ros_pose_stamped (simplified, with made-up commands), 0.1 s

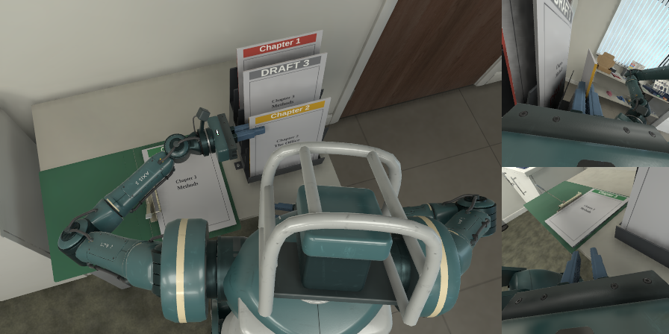R 254 19 82, 29 81 -50, 94 -34 -1, 20. L 422 59 248, 27 -96 -1, -94 -27 19, 3. Base. Camera -75 139 1235, 37 -5 -93, -2 -100 5
right_pose: {position: {x: 0.2545, y: 0.0193, z: 0.0815}, orientation: {x: -0.710, y: -0.498, z: -0.405, w: 0.290}}
right_gripper: {position: 0.0200}
left_pose: {position: {x: 0.4221, y: 0.0590, z: 0.2478}, orientation: {x: 0.604, y: -0.372, z: 0.517, w: 0.478}}
left_gripper: {position: 0.0032}
base: {forward: 0.0000, left: 0.0000, turn_left: 0.000}

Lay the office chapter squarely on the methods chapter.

right_pose: {position: {x: 0.2543, y: 0.0194, z: 0.0817}, orientation: {x: -0.710, y: -0.498, z: -0.405, w: 0.290}}
left_pose: {position: {x: 0.4147, y: 0.0812, z: 0.2607}, orientation: {x: 0.600, y: -0.376, z: 0.523, w: 0.475}}
left_gripper: {position: 0.0000}
base: {forward: 0.0000, left: -0.0001, turn_left: 0.000}
